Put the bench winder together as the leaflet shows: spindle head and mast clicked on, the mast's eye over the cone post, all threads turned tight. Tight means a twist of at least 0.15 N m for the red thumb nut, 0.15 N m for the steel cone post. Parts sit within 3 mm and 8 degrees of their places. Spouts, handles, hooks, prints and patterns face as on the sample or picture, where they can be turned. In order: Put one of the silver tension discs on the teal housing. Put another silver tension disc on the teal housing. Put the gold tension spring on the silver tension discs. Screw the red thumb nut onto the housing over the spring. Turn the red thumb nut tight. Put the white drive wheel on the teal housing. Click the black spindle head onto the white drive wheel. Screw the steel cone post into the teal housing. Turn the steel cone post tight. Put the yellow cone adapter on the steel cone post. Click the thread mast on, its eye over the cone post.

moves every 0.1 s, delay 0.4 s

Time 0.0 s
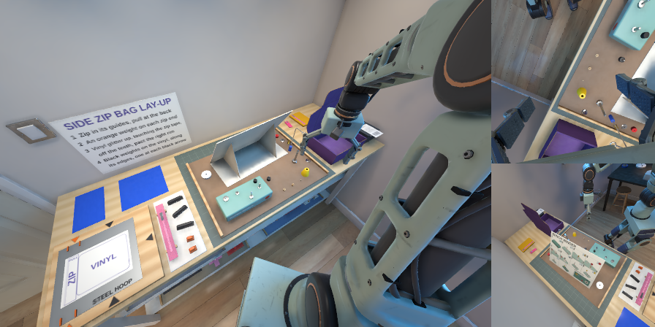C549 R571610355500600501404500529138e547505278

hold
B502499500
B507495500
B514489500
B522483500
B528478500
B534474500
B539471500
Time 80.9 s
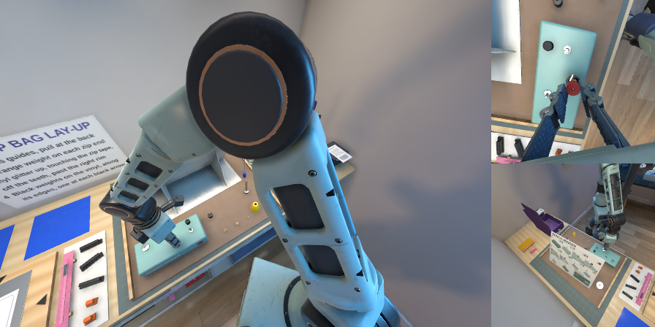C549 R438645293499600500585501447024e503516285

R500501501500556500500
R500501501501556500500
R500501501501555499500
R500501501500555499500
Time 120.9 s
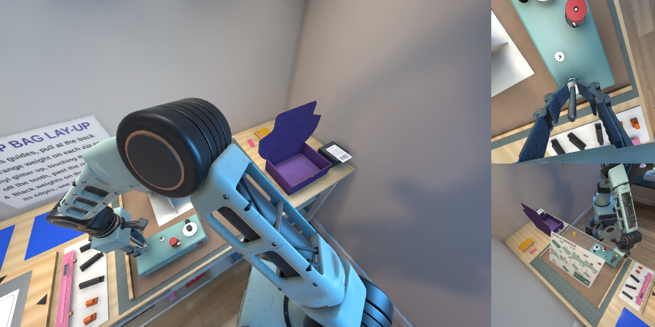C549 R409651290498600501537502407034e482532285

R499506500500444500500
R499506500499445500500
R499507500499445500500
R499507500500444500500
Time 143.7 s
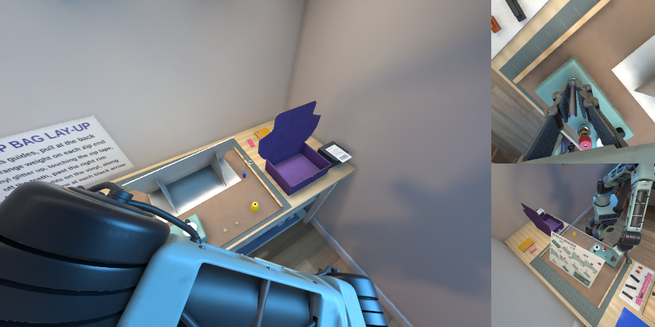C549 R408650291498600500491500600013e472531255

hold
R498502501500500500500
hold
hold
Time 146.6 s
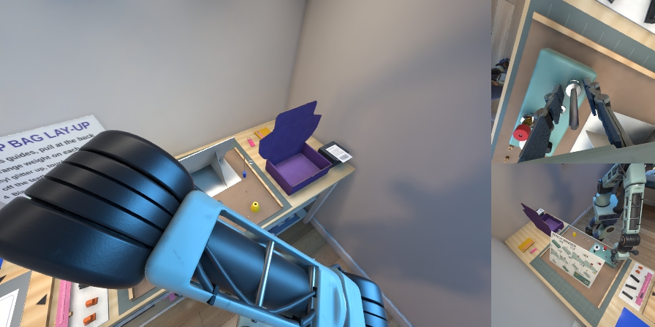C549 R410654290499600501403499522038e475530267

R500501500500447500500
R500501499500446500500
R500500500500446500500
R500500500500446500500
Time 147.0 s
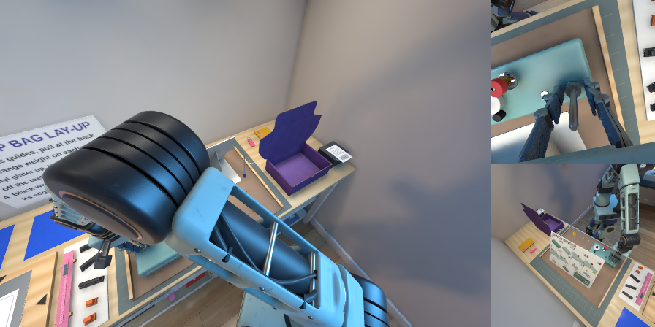C549 R410654290499600501417500445038e478530274

R500500500500446500500
R500500500500447500500
R500500500500446499500
R500500501500446499500
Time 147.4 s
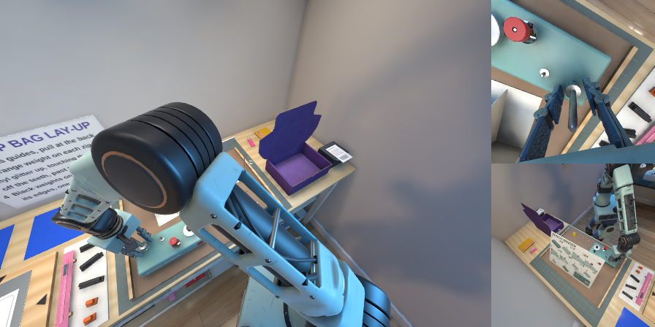C549 R410654290499600501482501402038e480531281

R500500500500446500500
R501501500499447500500
R500500500499446500500
R499500501500446500500
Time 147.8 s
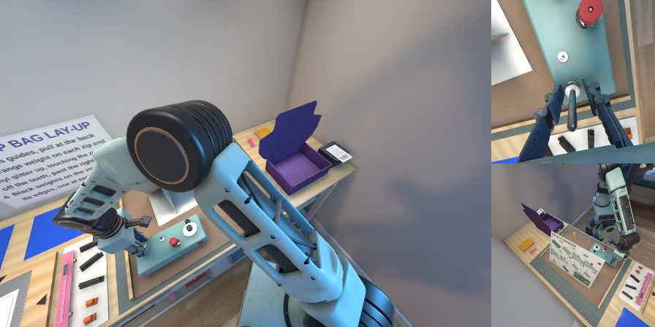C549 R410654290499600501558501419038e483534289

R500500500500447500500
R500501499500446500500
R500501500500446500500
R500500500500446500500
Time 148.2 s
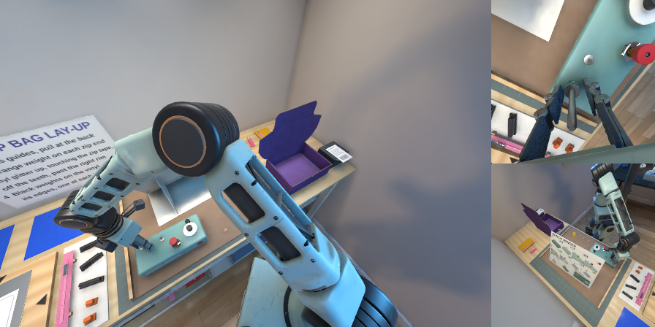C549 R410654290499600500599501486038e485538296

R500500500500446500500
R500500500500450500476
R500500500499467500500
R500500500499488500500
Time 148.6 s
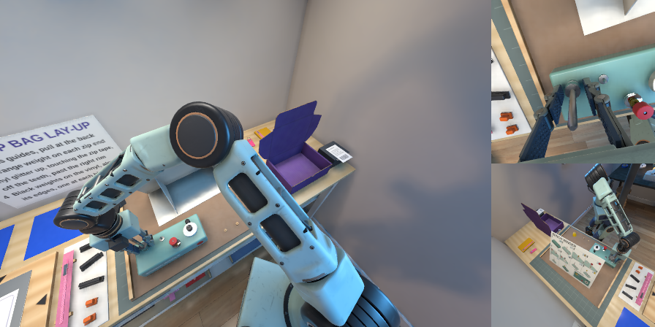C549 R410654290500600500585500553038e486543302

R500500501500497500500
hold
hold
R500500500500516500500
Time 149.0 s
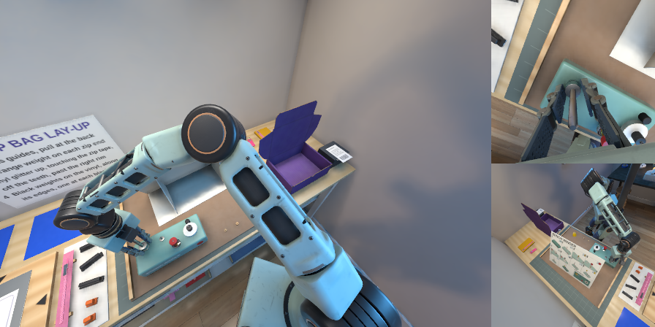C549 R410654290500600500525500597030e488547307

R500501500500532500500
R500501500500543500500
R500501500500549500500
R500501501501552500500
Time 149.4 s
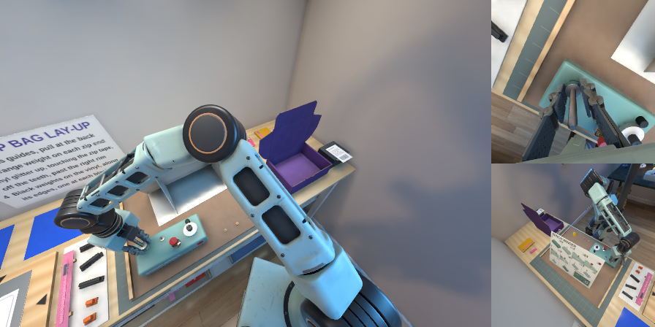C549 R410654290500600500520500598025e488547307

R500501501501553500500
R501501501500552500500
R501501501500552500500
R501501501500552499500
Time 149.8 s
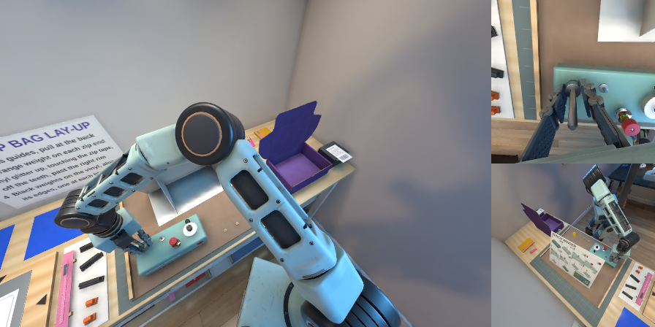C549 R410654290500600499571501571025e487543303

R501501501500552499500
R501501501501552499500
R501501501501550499500
R501501501500538499500
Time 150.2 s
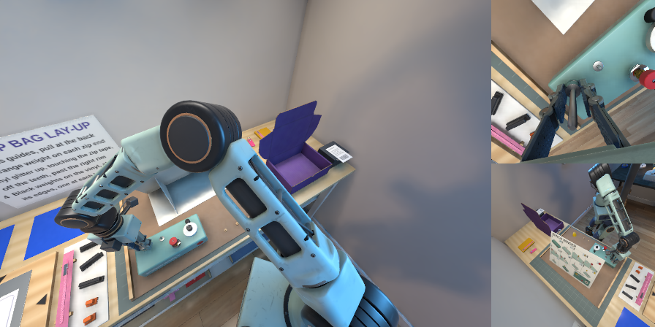C549 R410654290499600500600501500025e485538297

R501501501500525499500
R501501501500519499500
R501501501500517499500
R501501501500517499500
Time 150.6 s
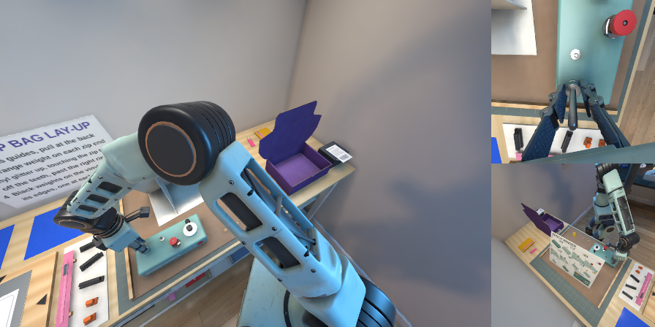C549 R410654291498600500572501430025e483535290

R502501501500519499500
R502501500500531499500
R502501500500545499500
R502501500500551499500
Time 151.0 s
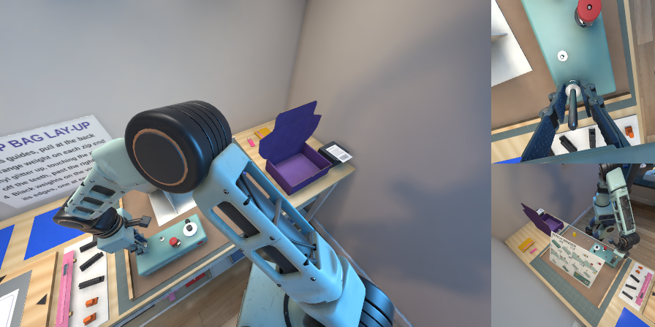C549 R410654291498600500545501411025e482533287

R502501500500550499500
R502501500500538499500
R502501500500525499500
R502501500500518499500
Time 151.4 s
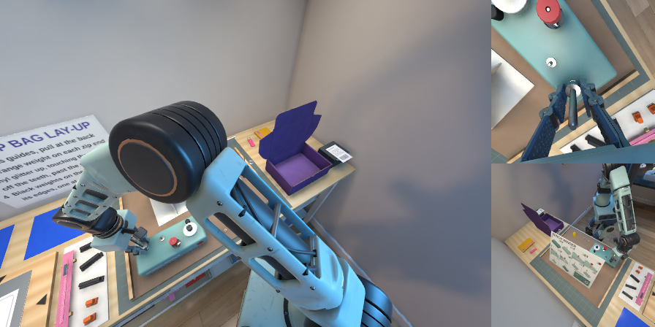C549 R410654290499600500501500400025e481532283

R502501500500517499500
R502501500500517499500
R502501500500519499500
R502501500500531499500
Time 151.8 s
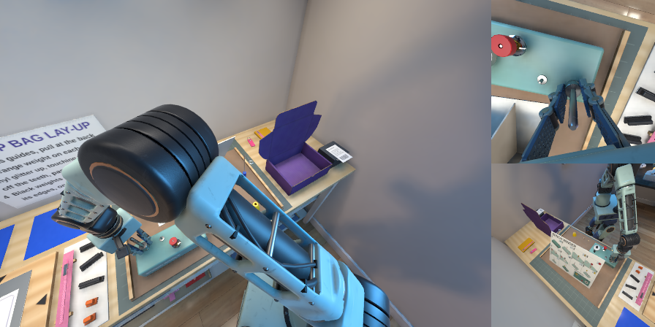C549 R410654291499600501446500416025e479531278

R502501500500545499500
R502501500500551499500
R502501500500552499500
R501501500500552499500
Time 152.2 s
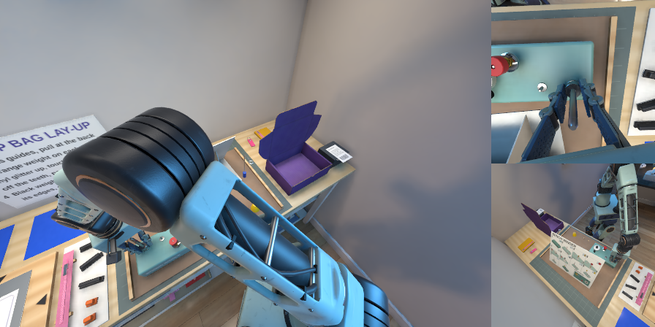C549 R410654291499600501425500433025e478531275

R501501500500552499500
R501501500500552499500
R501501500500553499500
R501501500500552499500
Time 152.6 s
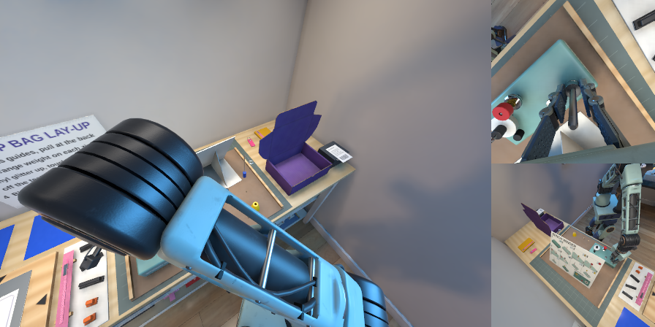C549 R410654291499600500400499498025e476530269

R501501500500552499500
R501501500501552499500
R501501500501553499500
R501501500500552500500
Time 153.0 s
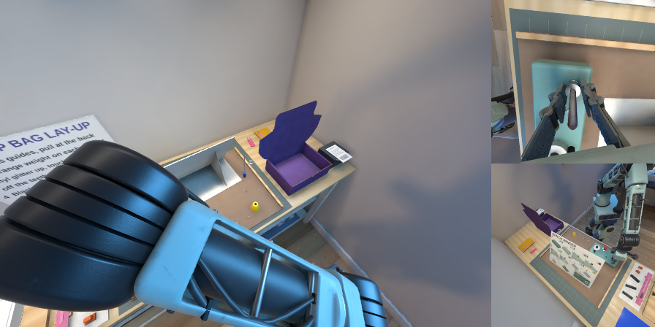C549 R410654291499600500428500570025e474531263

R501501500500549500500
R500501500500531499500
R500501500500513499500
hold
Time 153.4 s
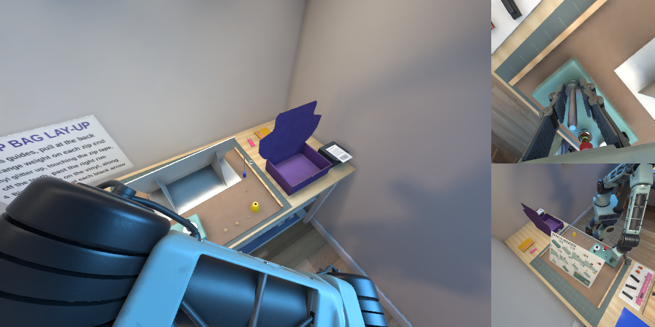C549 R410654290499600500498500600025e472532256

hold
R501501501500502500500
hold
hold
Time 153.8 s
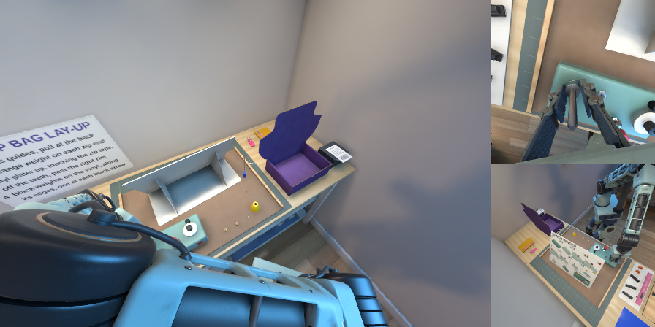C549 R410654290499600500545501589025e470534252

hold
hold
hold
R501501501500500500512
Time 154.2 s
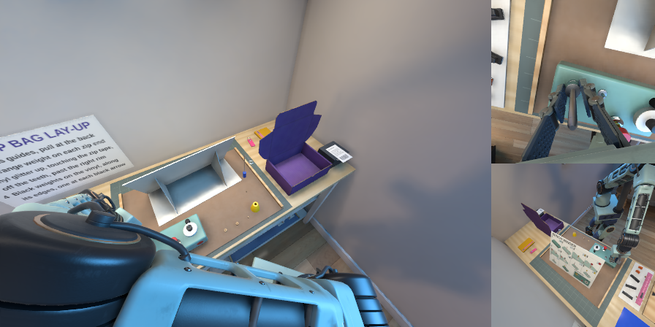C549 R410654290499600500547501588025e470534252

hold
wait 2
R499499499
hold
hold
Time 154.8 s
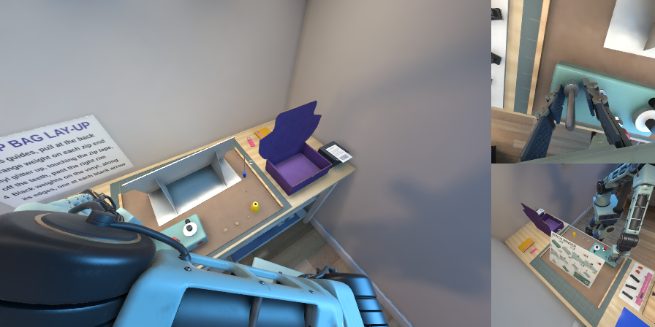C549 R410654291499600500547501588038e470534252

hold
R500500500500484500500
R500500500500467500500
R500500500500455500500
R500501500500448500500
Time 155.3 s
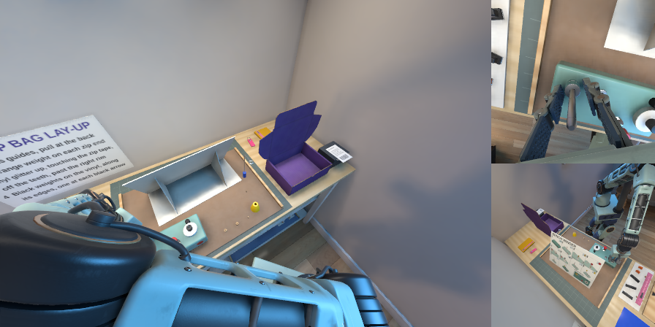C549 R410654290499600500547501588038e470533252

R500500500500445500500
R500500500500444500500
R500500500500444500500
R500500500500445500500
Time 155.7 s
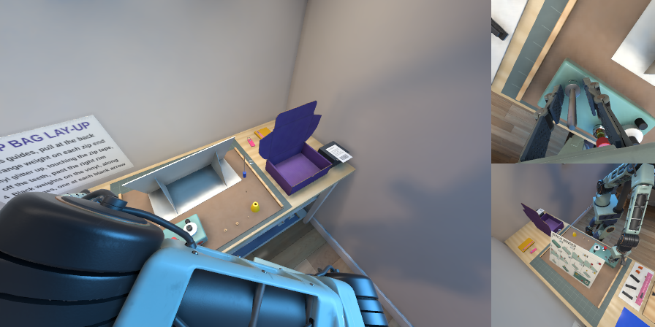C549 R410654290499600500507500600038e471532255

R500500500499445500500
R500500500499445500500
R500500500500445500500
R500500500500445500500
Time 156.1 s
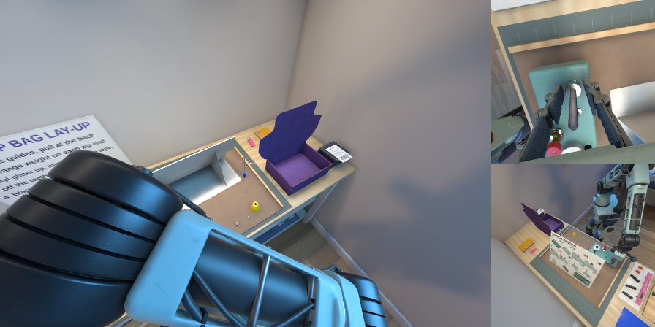C549 R410654290500600501431499573038e474531262

R500500500500444500500
R500500500500444500500
R500500500500445500500
R500500500499445500500
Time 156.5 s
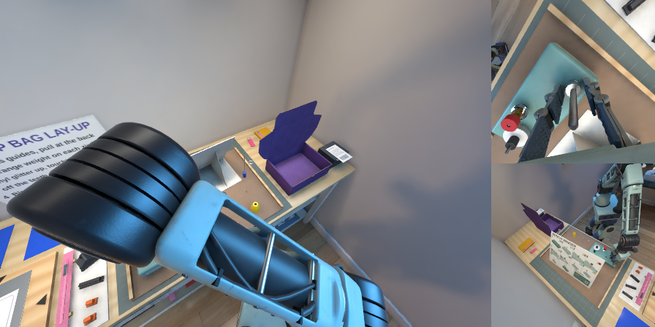C549 R410654290500600501400500499038e476530269

R500500500499445500500
R500500500500445500500
R500500500500444500500
R500500500500444500500
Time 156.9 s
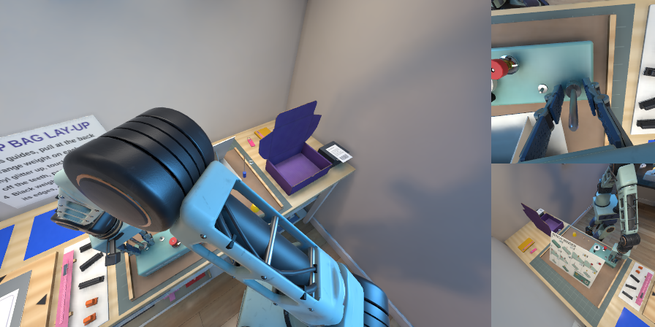C549 R410654291499600501433500426038e479531277

R500500500500444500500
R500500499500445500500
R500500500500445500500
R500500500500445500500
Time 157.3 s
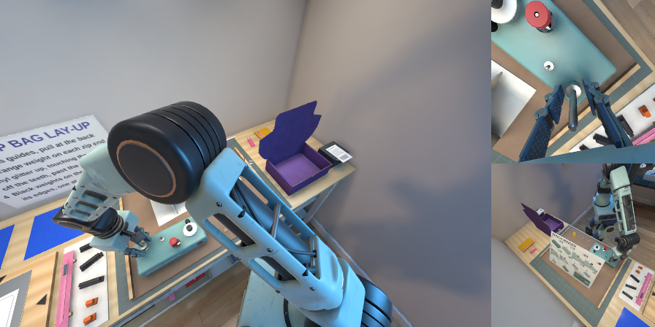C549 R410654291499600501509501400038e481533285

R500500500500445500500
R500500500500445500500
R500500500500444500500
R500500500500444500500
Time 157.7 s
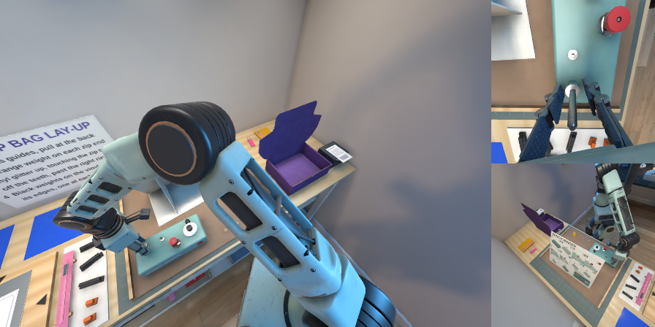C549 R410654290499600500580501440038e484536292

R500500500500445500500
R500500500500445500500
R500500500500445500500
R500500500500445500500
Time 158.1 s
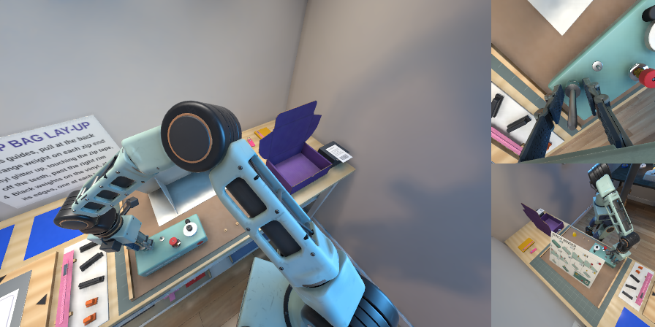C549 R410654290499600500598501518038e486540299

R500500500500445500500
R500500500500448500500
R500500500500463500500
R500500500500480499500e502512509
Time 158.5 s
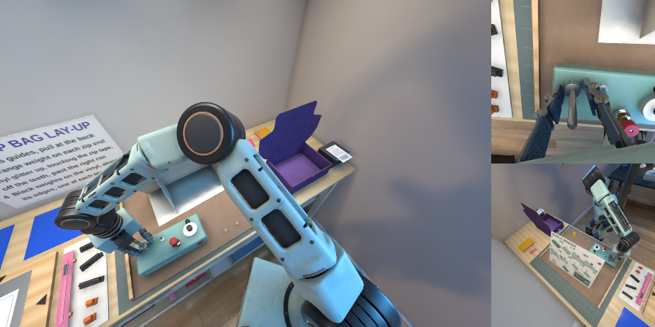C549 R410654290499600500562500579038e487545305

R501501499499488499500e504526518
R501502497499490500500e506545527
R500501497500490500500e507570532
R498499502501493501500e506577526
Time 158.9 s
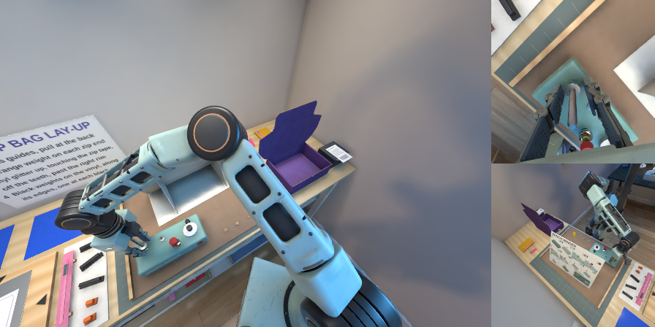C549 R410654291500600500485500599038e489549310

R498499505e503562514
R500499503e501538505
R500500500500500500500
hold
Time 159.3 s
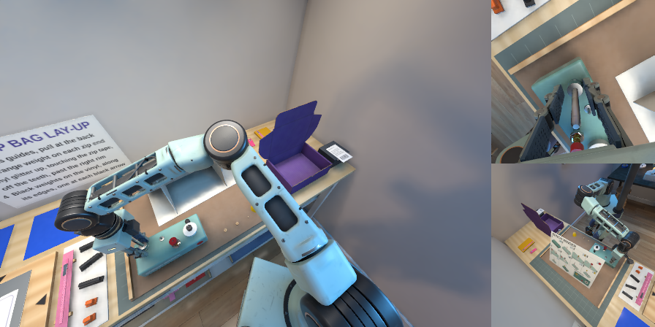C549 R410654289501600500468500595038e491568320

hold
hold
R500500500500515500477
R500500500500531500500e500499500
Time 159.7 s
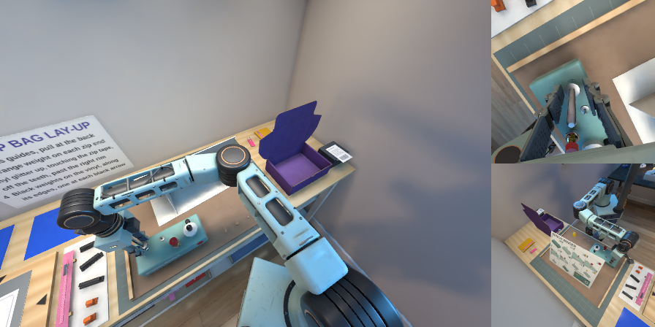C549 R410654291500600500466500594038e492586324

R500500500500543500500
R500500501500549500500e500499500
R500500502500552500500
R500500502500553500500e500498500
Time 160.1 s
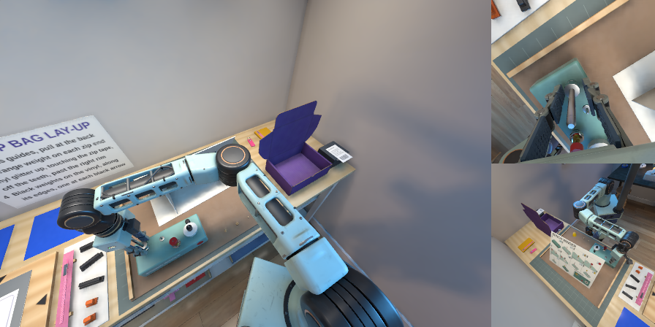C549 R410654291500600500474500596036e492586324

R500500502500553500500e500498500
R500499502500553500500e500498500
R500499502500553500500e500498500
R501499502500553500500e500497500
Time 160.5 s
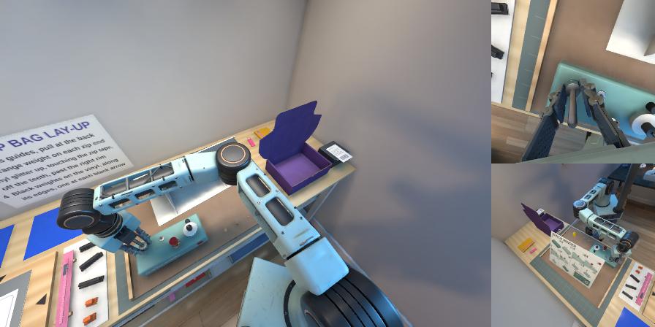C549 R410654290500600500550500587026e492585324

R501499502500553500500e500497500
R501499501500552500500e500498500
R501499501500552500500
R501499501500553500500e500498500
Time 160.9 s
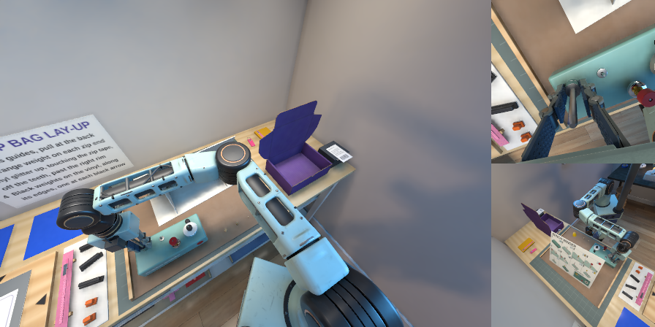C549 R410654290500600500593500536026e492584324

R501499501500553500500
R501499501500553500500e500498500
R501499501500553500500
R501499500500552500500e499496499
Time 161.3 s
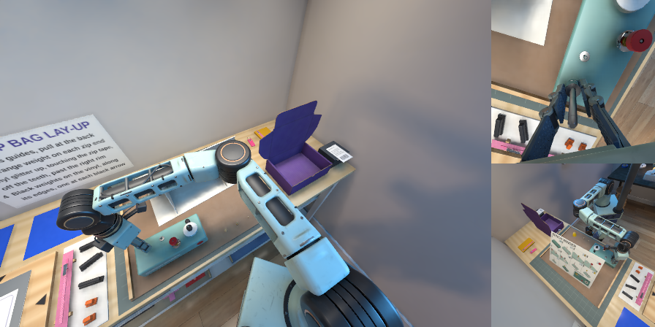C549 R410654290499600500587501451026e492583324

R500499500500552500500
R500499500499553500500e501496500
R500499500499552500500e500499500
R500498500499552500500
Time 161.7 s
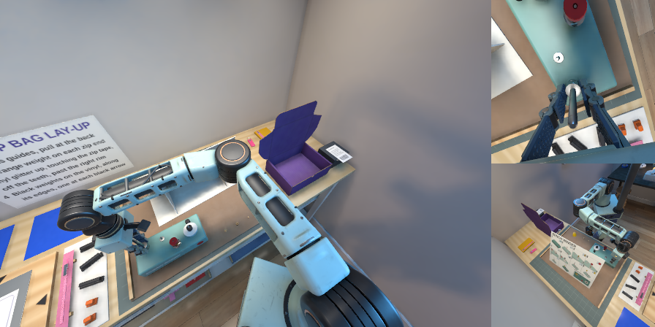C549 R410654290499600500527501404026e492582324

R500498500499553500500e499495499
R499498500500552500500e499498499
R499498500500552501500
R499498500500553501500e500493499
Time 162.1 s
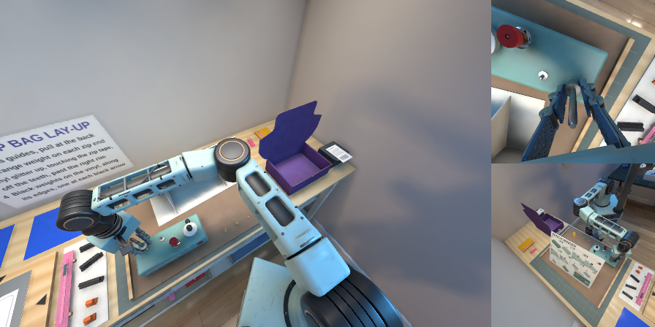C549 R410654290500600501452500413026e492580323

R499498500500553501500
R498498500500550501500e499497499
R498498500500538501500
R498498500500525501500
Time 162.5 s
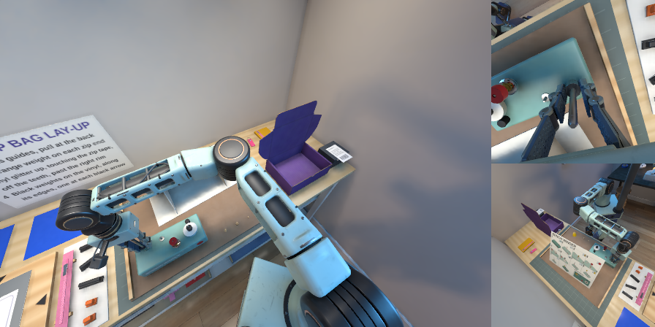C549 R410654290500600501404500472026e492579323

R498498500500519501500
R498498500500518501500
R498498500500517501500e500499500
R498498500500516501500
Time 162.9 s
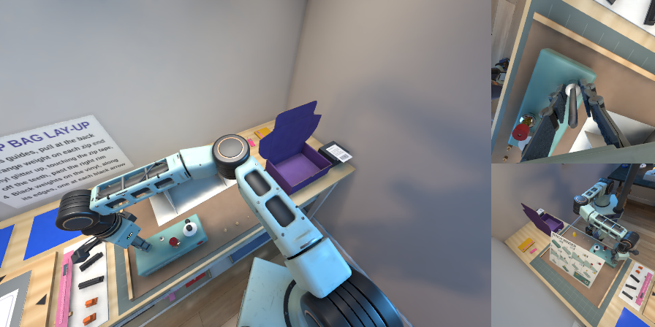C549 R410654290500600501406500535026e491577323

R498498500500516501500
R498498500500516501500
R498498500500515501500
R498498501500515501500e502500501
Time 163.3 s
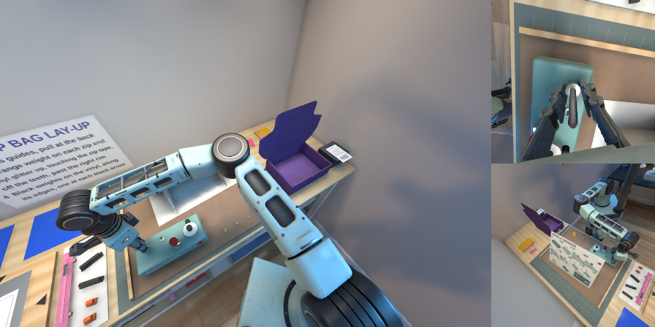C549 R410654290500600500419500558026e491576322

R498499499500515501500e499479494
R499500497500514500500e494441477
R500501498500516500500e489418457
R500501499500521500500e484420441
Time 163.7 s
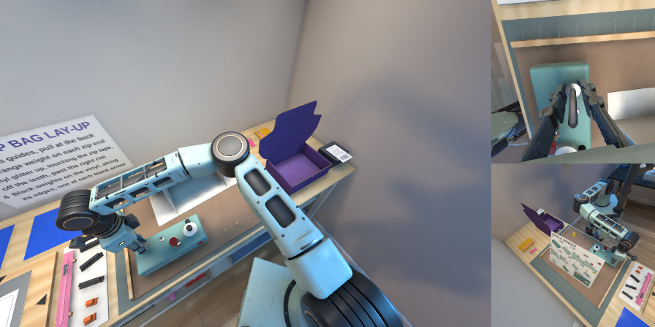C549 R410654290500600500435500576026e491574322

R500501499500525500500e481437435
R500500500501526499500e481456437
R500500500501523499500e483471445
R500499500501514500500e490485466
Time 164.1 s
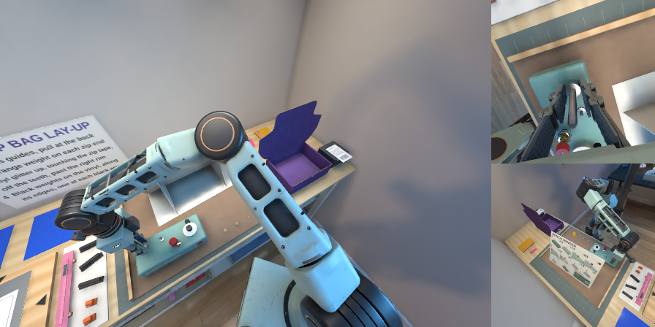C549 R410654290500600499455500589026e489554313

R499499500501506500500
hold
hold
R501500500501513500500e491493472
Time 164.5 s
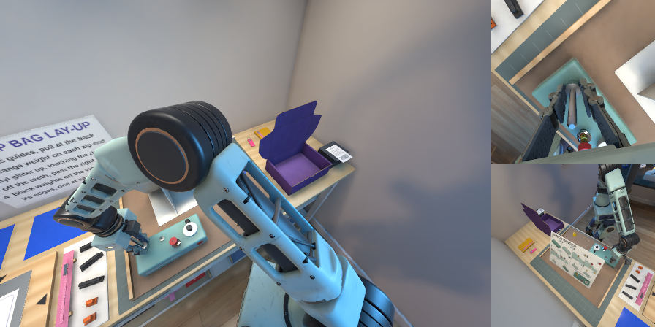C549 R410654291499600499488501599026e482534289

R501501500501526500500e483490447
R501501500501531499500e480495439
R500500501501523499500e484500452
R500500501501510500500
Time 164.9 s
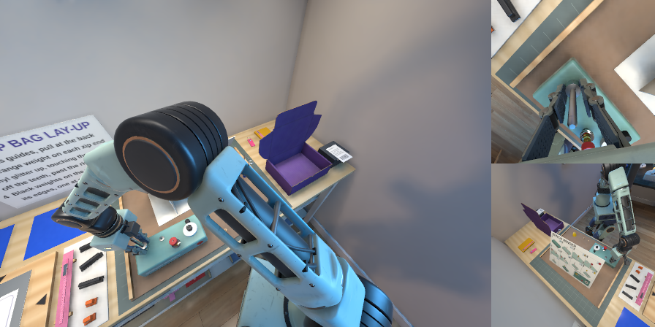C549 R410654290499600500491500600026e481533285

R500500501501503500500
hold
hold
R501500501500508499500e494503482
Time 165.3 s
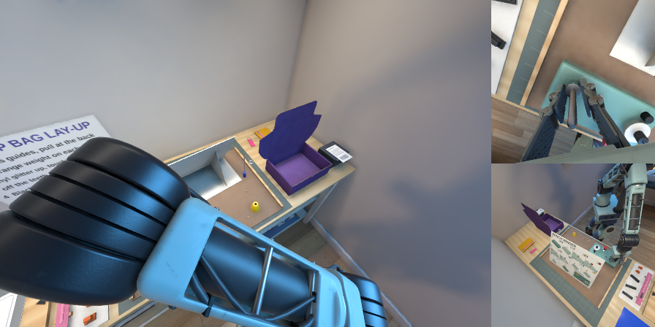C549 R410654291499600500529501596026e475531264

R501500501500518499500e487509462
R500500501501515500500e489508468
R500500501501506500500
hold
